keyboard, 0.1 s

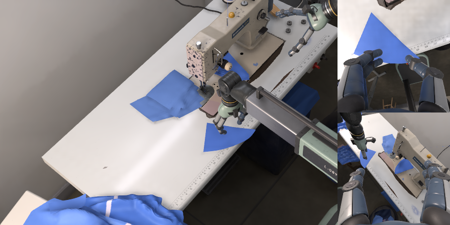R 259 1283 1227, -78 62 6, -14 -27 95, 126, tips 0 -75 146, 12 74 147, -12 74 147. L 58 1554 1050, 0 100 0, 91 0 42, 49, tips 0 34 145, 12 -32 146, -12 -32 146. Camera 1613, -9 81 58, 99 11 0

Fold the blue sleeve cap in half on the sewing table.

L> a2 f2 s1 x1 thumb 0 -3 0 index 0 2 0 middle 0 2 0
